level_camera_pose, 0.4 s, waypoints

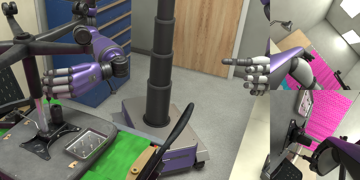R -369 691 1148, -97 18 17, -19 -11 -98, 26, tips 26 55 217, 37 106 219, 7 109 219, -22 104 212, -48 107 191. L 424 525 1064, -99 -10 -11, -14 24 96, 168, tips 26 18 216, 37 -182 218, 7 -183 219, -22 -184 213, -49 -181 180. Camera 1605, 1 52 86, 100 -2 0
R408673537403518517481489402026t500500500i500500500m500500500r500500500l500500500 L606631516401490489486524596168t500500500i500500500m500500500r500500500l500500500

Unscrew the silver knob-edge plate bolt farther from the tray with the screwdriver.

R408674537403519516481489402012t501528491i499482494m500495499r501497499l500501500 L606631516401490489487524596168
